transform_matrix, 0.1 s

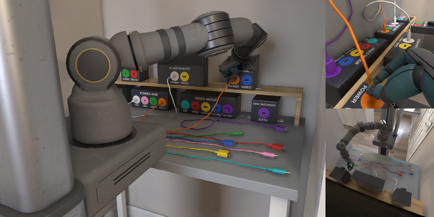R 655 -130 173, 66 -5 -75, -5 99 -11, 0, tips 14 30 104, 14 45 106, 6 37 55. Base. Camera -379 -392 363, 84 46 -28, 47 -88 -3
matrix: -0.747 -0.046 0.663 0.655 -0.106 0.993 -0.051 -0.130 -0.656 -0.108 -0.747 0.173; gripper: 0.000; thumb: 0.014 0.030 0.104; index: 0.014 0.045 0.106; middle: 0.006 0.037 0.055
base: 0.000 0.000 0.000

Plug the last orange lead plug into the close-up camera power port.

matrix: -0.745 -0.042 0.666 0.668 -0.104 0.993 -0.054 -0.131 -0.659 -0.109 -0.744 0.173; thumb: 0.013 0.038 0.102; index: 0.015 0.038 0.104; middle: 0.006 0.037 0.056
